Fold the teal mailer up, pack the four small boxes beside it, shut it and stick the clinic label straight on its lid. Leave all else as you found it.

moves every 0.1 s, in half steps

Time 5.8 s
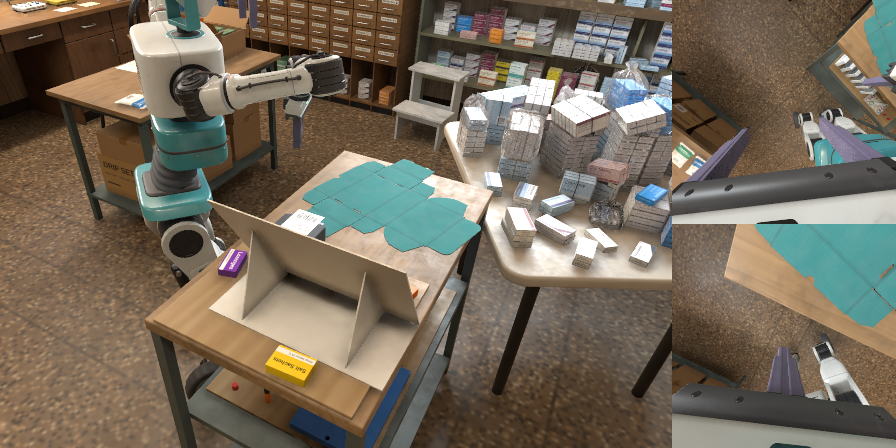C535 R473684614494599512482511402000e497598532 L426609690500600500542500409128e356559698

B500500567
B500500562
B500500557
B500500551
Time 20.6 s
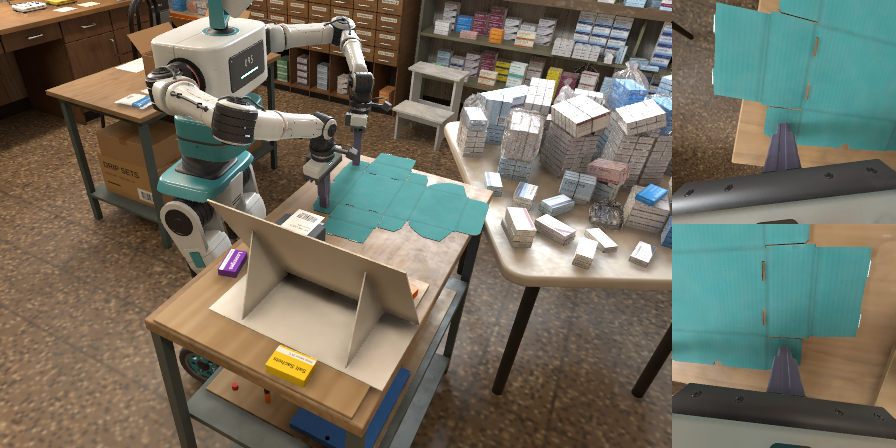C535 R498702554504599514451514414000e451610489 L522702618498599486491486401000e508616698

R511500488e501494502 L485500499
R506488492497498499500e497486499 L492486503501500504500e497488499
R499466485496494499500e489476493 L502466512504506501500
R494450472494490500500e485466493 L511450524508512497500
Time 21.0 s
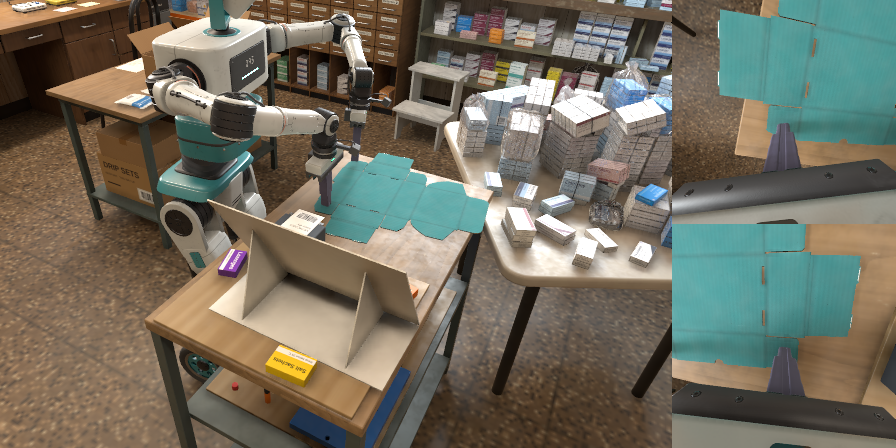C535 R498697551504599512454512412000e451607489 L521697619497599489489488401000e508614698

R490462453488482502500e481472490 L518464545511524496500
R487482439482478504500 L524482555515532495500
R488494449485482505500 L520494546515526495500
R492498467491488503500 L514498529509516497500
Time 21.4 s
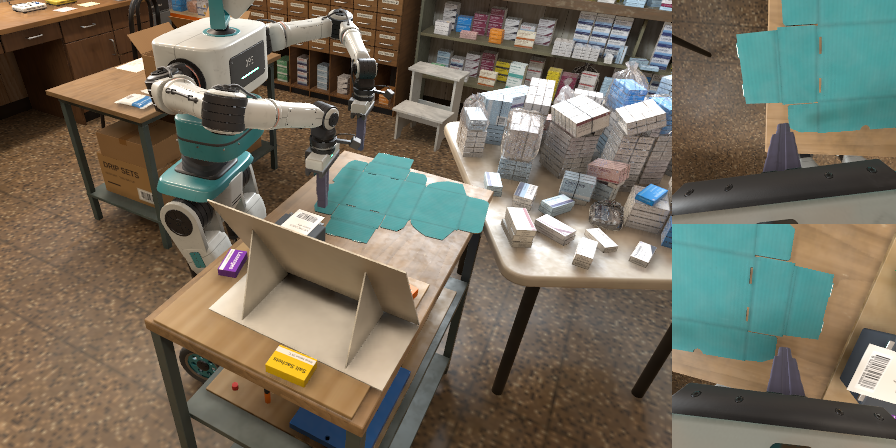C535 R496693540500600502467502406000e447603487 L526693629499600498470498405000e506611701

R497498484 L507500514506508498500
R499500496498498501500
hold
hold
hold
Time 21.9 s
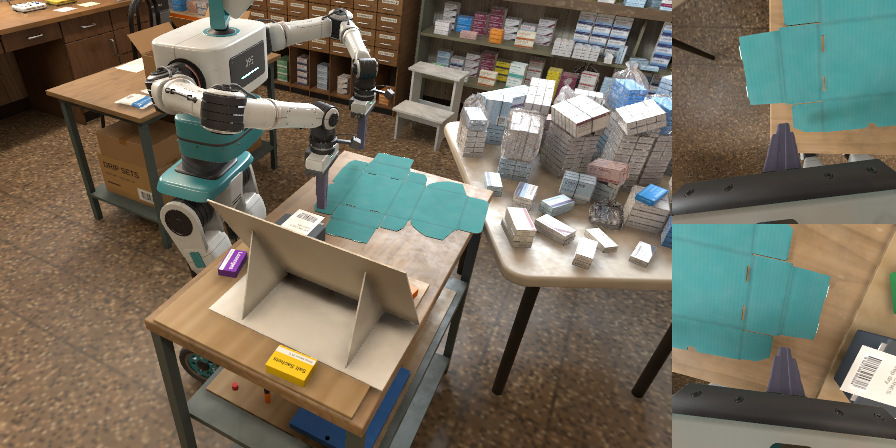C535 R496693539500600500468500405000e447602487 L526693630500600500468500405000e506611701

R498514505499504498500 L506514500500502500500
R493528509499508498500 L515528499500506500500
R493542511500508500500 L514542497500508500500
R498548511 L506548494
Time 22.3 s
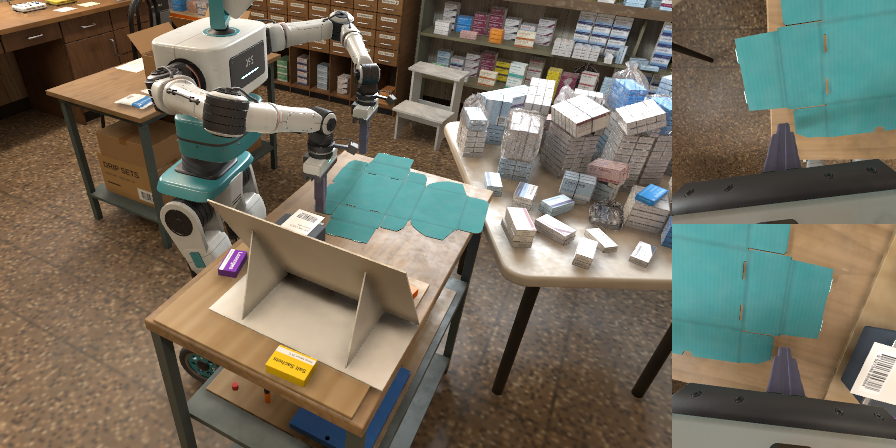C535 R495699540500600500464500407000e448605487 L528699630500600500464500407000e507613699

R502534516500502500500 L499536485
R505516521 L495516480499500498500
R509504518 L493504481
R508502516 L492502484
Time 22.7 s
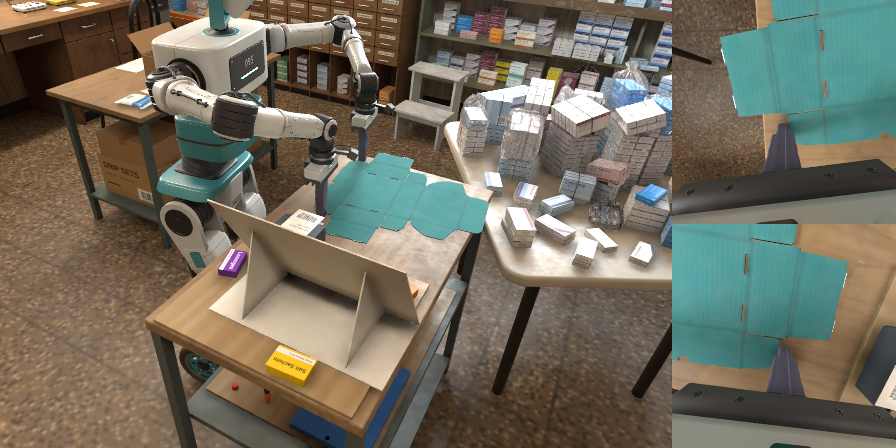C535 R495703543500600499463499407000e452607490 L528703627501600501464501407000e509615696

R507498513 L493498486
R507494513 L493494486
R505482515 L493484486
R507470519 L492472484e500482500
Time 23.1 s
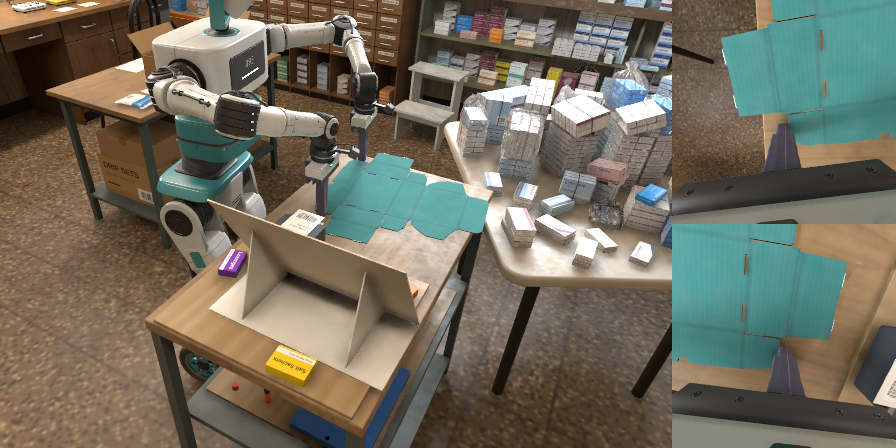C535 R495701544499600498463498407000e452605491 L528701627501600502464502407000e509613696

R508466523 L492464477
R508468523 L492468477
R501484504 L499484496
R493502481 L507504519
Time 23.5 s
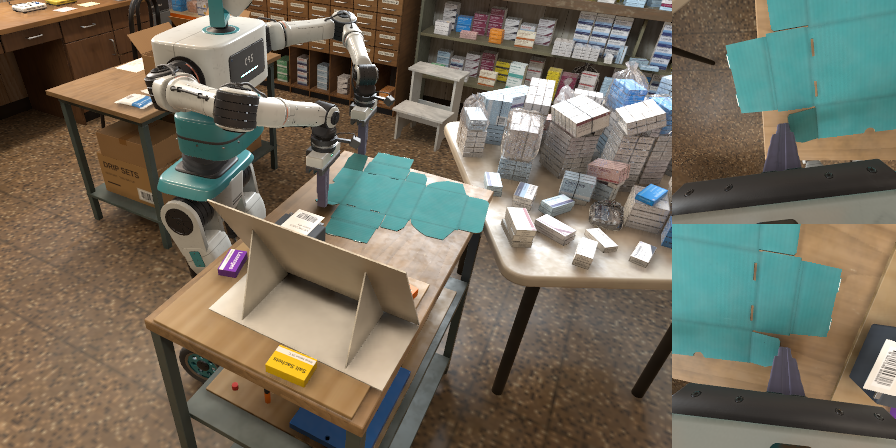C535 R496696545500600499464499407000e452603491 L527696626501600501464501407000e509611696

R487522471 L510522528
R490532478 L508532523
R499530496 L503530503
R507522513 L496520489
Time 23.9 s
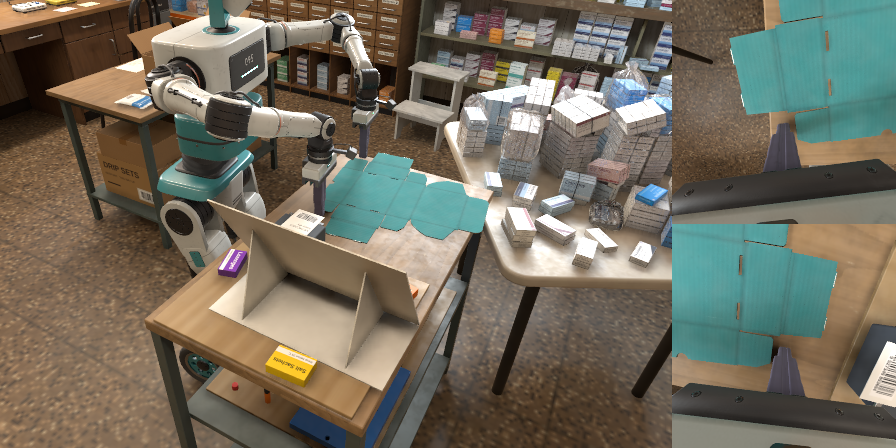C535 R494702541500600500464500407000e449607488 L529702630500600500464500407000e507614699

R507508519 L493508481
R507494519 L491496480498500501500
R509480518506500498500 L493480481494500502500
R510468522513500495500 L493468479487500505500
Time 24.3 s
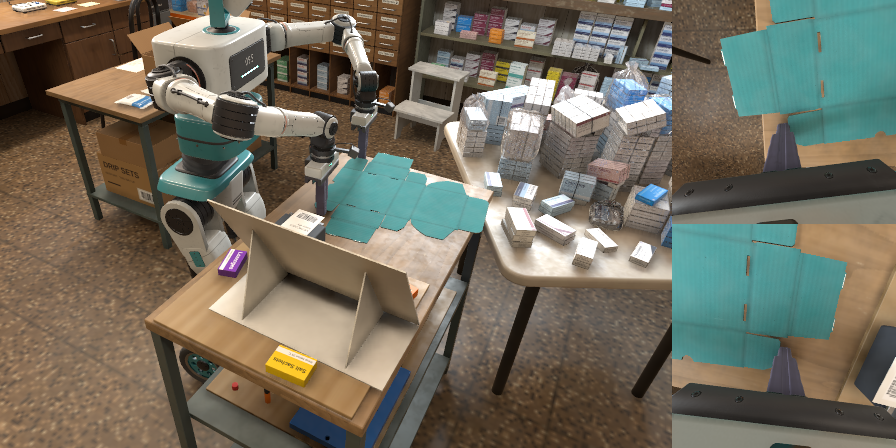C535 R496701544500600501463500407000e451607489 L528701626500600499464499407000e508614697

R511464532522500490500e474490482 L487464469477500508500
R515468541529500487500e481494490 L484468461470502511500e484500527
R520476550533500486500e470514477 L480476450467502514500
R522484556533500486500 L478486444469500513500
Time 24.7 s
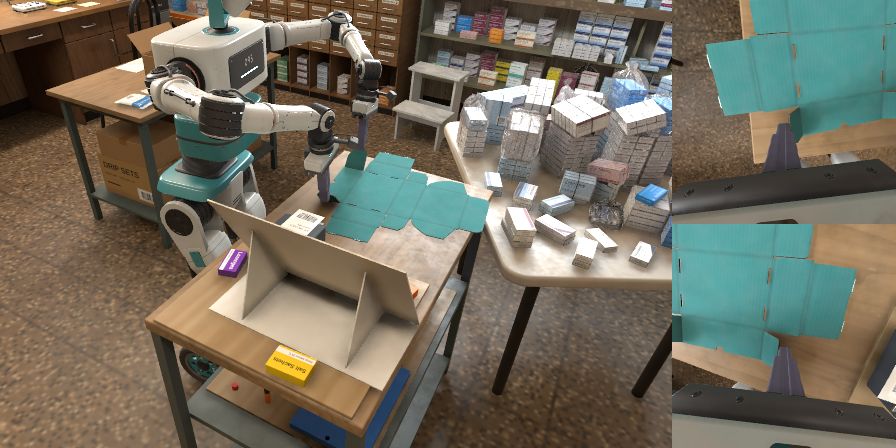C535 R498694551508598519464520409000e445606485 L525694619493598480464479409000e505614702

R518490545525500491500 L484490455475498509500
R517488541517500494500 L483488459483500506500
R515496541509500497500 L484496461491500503500
R516504539 L486502460e515498476
